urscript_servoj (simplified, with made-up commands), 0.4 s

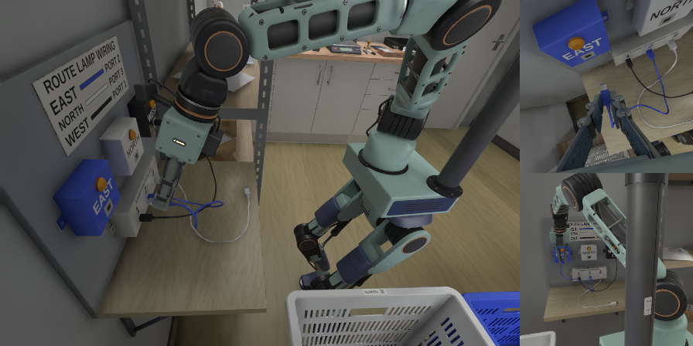R joints -53 37 -47 77 23 55 21, 639 220 1090, 37 -3 -93, -22 -97 -6, 15. Torso joints 355. Base. Camera 548 580 1426, -17 -76 -62, -98 16 7
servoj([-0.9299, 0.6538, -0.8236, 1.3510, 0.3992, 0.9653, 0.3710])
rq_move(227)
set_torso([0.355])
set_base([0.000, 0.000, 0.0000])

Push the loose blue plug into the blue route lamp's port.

servoj([-0.8009, 0.7337, -0.7525, 1.1994, 0.4677, 1.0024, 0.2178])
rq_move(255)
